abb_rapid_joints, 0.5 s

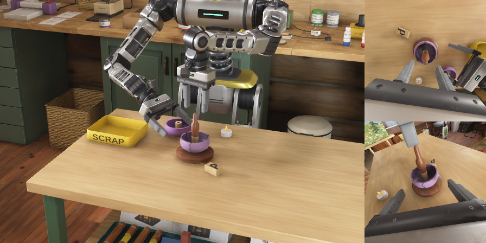R joints 41 26 -47 85 -98 44 -42, 547 -5 79, 36 81 -46, 92 -40 0, 110. L joints 85 6 -70 49 -106 101 -160, 577 67 172, 0 0 -100, -34 -94 0, 55. Torso joints 435. Camera 2099 496 815, -87 -27 -40, -30 96 0
T_ROB_R: MoveAbsJ [40.7,26.2,-47.1,84.6,-97.9,44.3,-41.9], vmax, fine, tool0;
T_ROB_R: g_MoveTo 109.6;
T_ROB_L: MoveAbsJ [85.3,6.2,-70.5,48.8,-106.3,101.0,-159.8], vmax, fine, tool0;
T_ROB_L: g_MoveTo 55.0;
Set_torso [435.5];

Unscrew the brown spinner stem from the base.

T_ROB_R: MoveAbsJ [42.8,16.2,-49.6,71.5,-98.3,41.0,-47.7], vmax, fine, tool0;
T_ROB_R: g_MoveTo 104.6;
T_ROB_L: MoveAbsJ [82.3,6.0,-72.4,48.0,-107.1,97.2,-166.4], vmax, fine, tool0;
T_ROB_L: g_MoveTo 50.0;
